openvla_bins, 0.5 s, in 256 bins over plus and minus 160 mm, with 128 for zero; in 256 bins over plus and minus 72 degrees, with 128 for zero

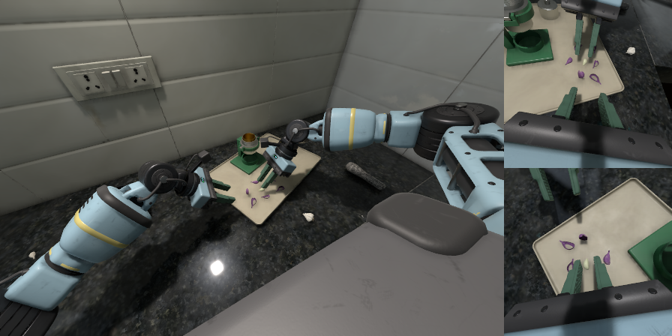R 39 48 609, -50 76 42, -43 -64 64, 23. L -74 79 537, 68 29 68, 37 66 -65, 40. Base. Head -27 45. Camera 513, 0 -71 -71

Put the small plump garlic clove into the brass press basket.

127 136 130 131 136 126 46 128 128 128 128 128 128 93 128 128 128 128 128
